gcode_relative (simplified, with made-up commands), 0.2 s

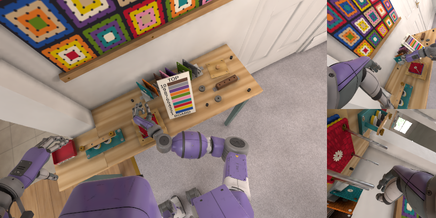R 591 -98 167, 90 -41 -18, 43 89 14, 11, tips 15 34 124, 24 60 126, 6 60 126, -10 40 66. L 441 197 406, 17 0 -98, -81 58 -14, 96, tips 15 12 123, 21 -106 124, 4 -106 125, -13 -107 122. Base. Camera 229 -174 926, 37 -1 -93, -42 -89 -16

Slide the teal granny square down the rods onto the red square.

T1 G91 G1 X6.8 Y-1.5 Z1.0 A7.0 B0.4 C-4.6 S11.4
